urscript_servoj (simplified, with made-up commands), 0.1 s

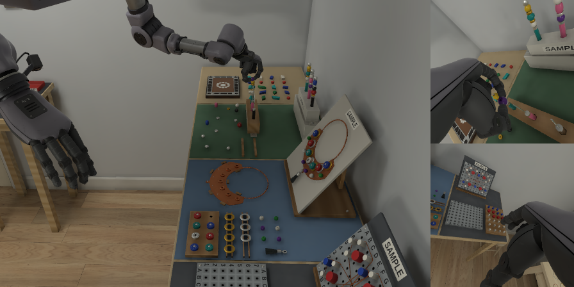R joints -17 71 133 38 -62 46, 431 -399 373, 0 0 -100, 100 0 0, 96, tips 15 -12 123, 26 105 124, 5 106 125, -16 106 122, -40 102 103. L joints -5 19 95 -19 -84 83, 389 492 167, 1 3 -100, -19 -98 -3, 4, tips 15 -32 108, 22 -57 109, 5 -44 66, -12 -41 59, -27 -39 54. Torso joints 783. Base. Camera 942 -742 777, -42 72 -55, 87 49 -1
right: servoj([-0.3035, 1.2326, 2.3164, 0.6688, -1.0860, 0.8085])
right: rq_move(0)
right: set_thumb([0.015, -0.012, 0.123])
right: set_index([0.026, 0.105, 0.124])
right: set_middle([0.005, 0.106, 0.125])
right: set_ring([-0.016, 0.106, 0.122])
right: set_little([-0.040, 0.102, 0.103])
left: servoj([-0.0895, 0.3394, 1.6667, -0.3308, -1.4697, 1.4533])
left: rq_move(245)
left: set_thumb([0.015, -0.032, 0.108])
left: set_index([0.022, -0.057, 0.109])
left: set_middle([0.005, -0.044, 0.066])
left: set_ring([-0.012, -0.041, 0.059])
left: set_little([-0.027, -0.039, 0.054])
set_torso([0.783])
set_base([0.000, 0.000, 0.0000])

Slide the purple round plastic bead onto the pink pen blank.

right: servoj([-0.3049, 1.2356, 2.3160, 0.6707, -1.0833, 0.8104])
left: servoj([-0.0562, 0.3130, 1.6260, -0.3653, -1.4655, 1.4600])
left: rq_move(254)
left: set_thumb([0.017, -0.035, 0.107])
left: set_index([0.022, -0.054, 0.108])
left: set_ring([-0.011, -0.041, 0.059])
